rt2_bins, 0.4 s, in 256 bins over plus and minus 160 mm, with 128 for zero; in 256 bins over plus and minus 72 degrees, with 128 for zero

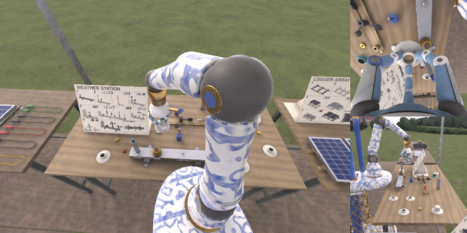R 421 97 215, 0 0 -100, -54 84 0, 29, tips 0 -23 146, 20 12 146, -18 10 146. Base. Head -14 50. Camera 15 132 755, 62 -16 -77, -25 -97 0

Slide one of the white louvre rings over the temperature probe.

0 113 202 129 128 129 148 229 128 128 128 129 126 127 128 128 128 128 128 128 128 128
